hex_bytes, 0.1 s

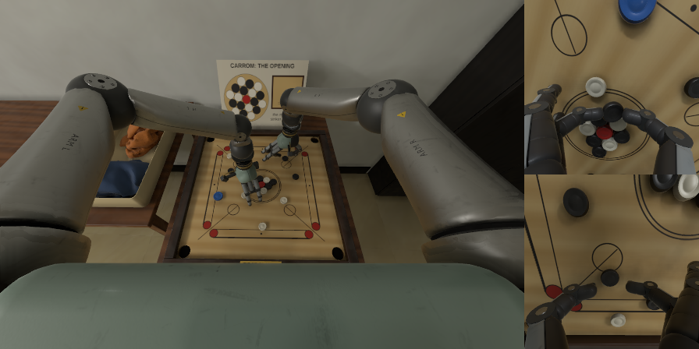R 109 651 523, -1 100 0, -100 -1 -8, 37, tips 0 -29 129, 23 102 130, 0 26 131, -23 103 129. L -61 654 362, 2 100 -6, -41 6 91, 24, tips 0 23 129, 23 -78 145, 0 -18 130, -23 -78 145. Base. Head 0 57. Camera 678, 0 84 54, 100 0 0

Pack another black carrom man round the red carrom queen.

800800800800800800B3E8008008008008008008008008008008008007FC7FF81A800800800EE2800800800800800800800800800800800800800800800800800
